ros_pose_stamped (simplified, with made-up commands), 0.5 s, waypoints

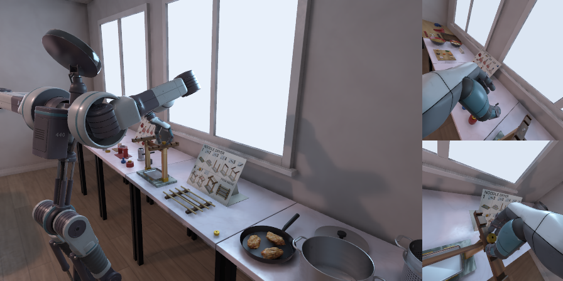R 627 8 1106, 0 0 -100, 49 -87 0, 34, tips 21 31 154, 34 85 155, 9 86 155. L 616 431 1229, 58 -58 -58, -70 -71 0, 47, tips 21 -24 153, 30 -91 155, 6 -91 154. Base. Camera -675 -1155 1577, 83 50 -26, 53 -85 3
right_pose: {position: {x: 0.6274, y: 0.0081, z: 1.1064}, orientation: {x: -0.968, y: -0.251, z: 0.002, w: 0.001}}
right_gripper: {position: 0.0342}
right_thumb: {thumb_x: 0.0211, thumb_y: 0.0307, thumb_z: 0.1535}
right_index: {index_x: 0.0337, index_y: 0.0849, index_z: 0.1548}
right_middle: {middle_x: 0.0091, middle_y: 0.0856, middle_z: 0.1547}
left_pose: {position: {x: 0.6156, y: 0.4313, z: 1.2292}, orientation: {x: 0.822, y: -0.337, z: 0.424, w: 0.177}}
left_gripper: {position: 0.0465}
left_thumb: {thumb_x: 0.0210, thumb_y: -0.0243, thumb_z: 0.1530}
left_index: {index_x: 0.0297, index_y: -0.0909, index_z: 0.1546}
left_middle: {middle_x: 0.0060, middle_y: -0.0915, middle_z: 0.1544}
base: {forward: 0.0000, left: 0.0000, turn_left: 0.000}

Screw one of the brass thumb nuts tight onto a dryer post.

right_pose: {position: {x: 0.6280, y: 0.0053, z: 1.1071}, orientation: {x: -0.687, y: -0.727, z: -0.001, w: 0.001}}
right_gripper: {position: 0.0335}
right_thumb: {thumb_x: 0.0211, thumb_y: 0.0300, thumb_z: 0.1535}
right_index: {index_x: 0.0336, index_y: 0.0848, index_z: 0.1548}
right_middle: {middle_x: 0.0090, middle_y: 0.0854, middle_z: 0.1547}
left_pose: {position: {x: 0.6155, y: 0.4308, z: 1.2293}, orientation: {x: 0.822, y: -0.337, z: 0.424, w: 0.176}}
left_gripper: {position: 0.0470}
left_thumb: {thumb_x: 0.0210, thumb_y: -0.0244, thumb_z: 0.1530}
left_middle: {middle_x: 0.0060, middle_y: -0.0914, middle_z: 0.1543}
base: {forward: 0.0001, left: -0.0002, turn_left: 0.000}
